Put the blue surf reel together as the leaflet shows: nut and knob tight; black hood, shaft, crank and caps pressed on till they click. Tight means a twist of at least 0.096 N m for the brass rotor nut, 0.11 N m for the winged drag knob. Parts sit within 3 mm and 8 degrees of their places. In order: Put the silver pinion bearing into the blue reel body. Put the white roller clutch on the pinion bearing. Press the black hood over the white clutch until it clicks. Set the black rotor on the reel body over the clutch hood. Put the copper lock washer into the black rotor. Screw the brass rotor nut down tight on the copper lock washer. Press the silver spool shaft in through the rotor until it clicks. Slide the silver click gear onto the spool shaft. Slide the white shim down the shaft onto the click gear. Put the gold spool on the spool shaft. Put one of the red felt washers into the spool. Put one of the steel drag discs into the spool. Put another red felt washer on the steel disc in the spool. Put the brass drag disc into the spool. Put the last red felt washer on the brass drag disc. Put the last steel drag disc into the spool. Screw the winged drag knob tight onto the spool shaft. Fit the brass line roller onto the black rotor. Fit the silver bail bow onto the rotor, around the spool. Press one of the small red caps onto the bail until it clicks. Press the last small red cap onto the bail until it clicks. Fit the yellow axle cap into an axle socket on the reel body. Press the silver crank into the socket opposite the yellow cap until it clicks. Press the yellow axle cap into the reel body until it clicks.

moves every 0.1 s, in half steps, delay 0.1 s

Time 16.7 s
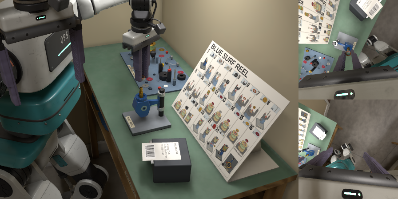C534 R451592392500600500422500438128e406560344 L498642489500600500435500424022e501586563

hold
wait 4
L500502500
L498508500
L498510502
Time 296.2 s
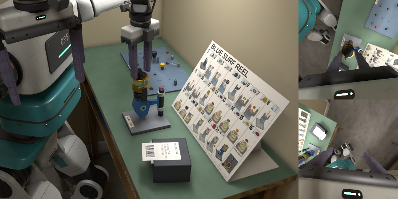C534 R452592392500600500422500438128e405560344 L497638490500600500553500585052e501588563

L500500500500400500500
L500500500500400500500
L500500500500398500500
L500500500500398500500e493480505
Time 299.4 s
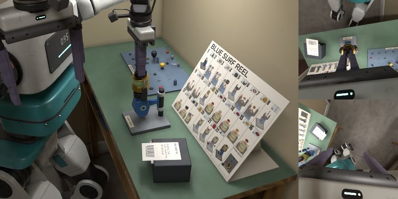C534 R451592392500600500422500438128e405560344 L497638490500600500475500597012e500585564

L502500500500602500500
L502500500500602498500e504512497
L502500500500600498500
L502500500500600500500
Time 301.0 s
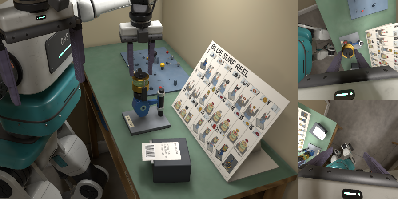C534 R452592392500600500422500438128e405560344 L497638490500600500597500526052e502591562

L500500500500402500500e495482505
L500500500500400500500
L500500500500398500500
L500500500500398500500
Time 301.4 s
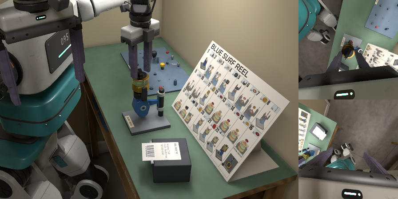C534 R451592392500600500422500438128e405560344 L497638490500600500553500585052e501588563

L500500500500400500500e493480507
L500500500500400500500
L500500500500398500500
L500500500500398500500
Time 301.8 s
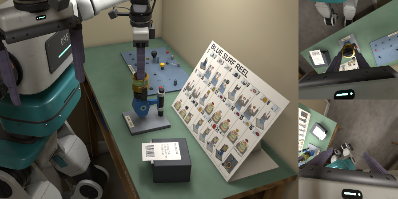C534 R451592392500600500422500438128e405560344 L497638490500600500478500598052e500584564

L500500500500398500500e493480505
L500500500500398500500
L500498500500400500500
L500500500500400500500
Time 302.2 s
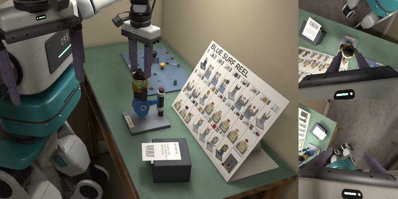C534 R451592392500600500422500438128e405560344 L497638490500600500421500561052e499581565

L500500500500400500500e494482501
L500500500500408500500
L500500500500444500500
L500500500
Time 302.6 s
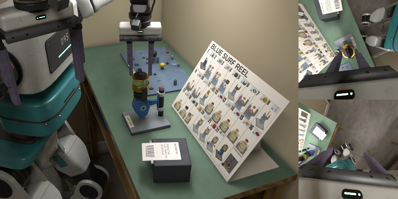C534 R451592392500600500422500438128e405560344 L497638490500600500401500485052e498578565

hold
L500500500500500500460
L500500500500500500460
L500500500500500500460
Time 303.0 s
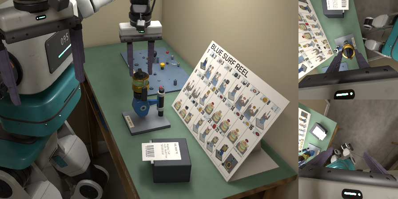C534 R452592392500600500422500438128e405560344 L497638490500600500402500482052e498578565

hold
L500500500500500500461
hold
hold
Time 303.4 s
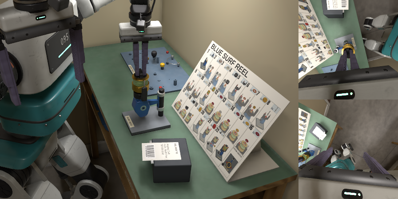C534 R451592392500600500422500438128e405560344 L497638490500600500402500482012e498578565

hold
hold
hold
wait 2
L502500500500544500500
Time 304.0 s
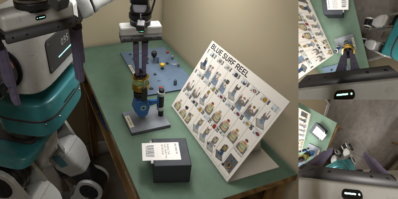C534 R451592392500600500422500438128e405560344 L497638490500600500402500482012e498578565

L502500500500588500500e504510499
L502500500500600500500
L502500500500600500500
L502500500500602500500
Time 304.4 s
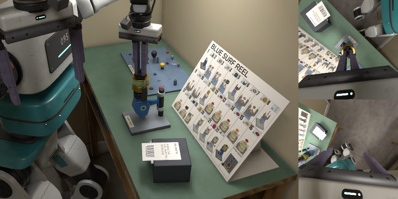C534 R451592392500600500422500438128e405560344 L497638490500600500410500543012e498580565

L502500500500602500500e504512497
L502500500500600500500
L502500500500600500500
L502500500500602500500
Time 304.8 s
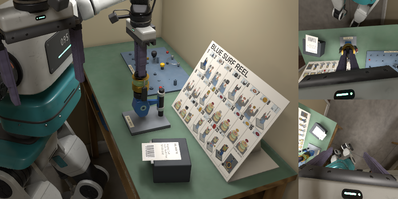C534 R451592392500600500422500438128e405560344 L497638490500600500476500597012e500585564

L502500500500602500500e504512499
L502500500500602500500
L502500500500600500500
L502500500500600500500
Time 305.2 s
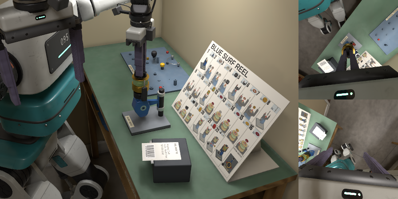C534 R451591392500600500422500438128e405560344 L497638490500600500552500586012e501588563

L502500500500602498500e503510495
L502500500500602498500
L502500500500594500540
L502500500500558500500
